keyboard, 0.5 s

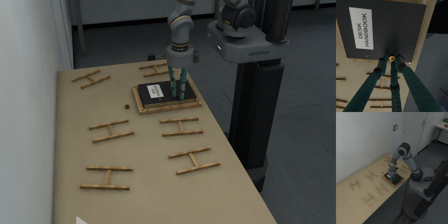R 44 761 1207, 0 100 1, 49 -1 87, 25. Base. Camera 814, 0 58 82, 100 0 0

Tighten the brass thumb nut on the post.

> d1 k1 q39 x11
